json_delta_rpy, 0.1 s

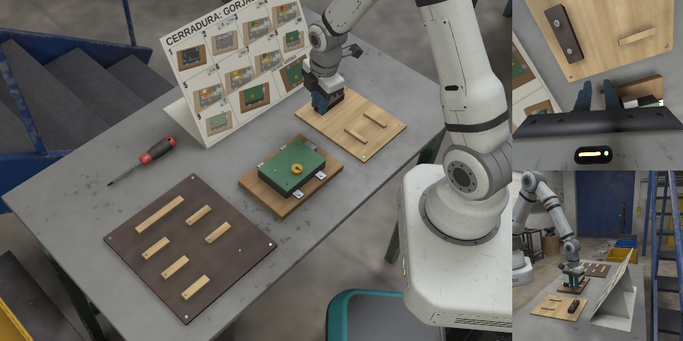R 354 -333 78, 0 1 -100, -59 80 1, 20. Base. Camera 415 720 1124, 6 -62 -78, -100 -9 0

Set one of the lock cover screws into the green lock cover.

{"arm": {"position": {"x": -3.0, "y": -13.0, "z": -1.6}, "rotation": {"roll": 0.1, "pitch": 0.0, "yaw": 11.0}}}
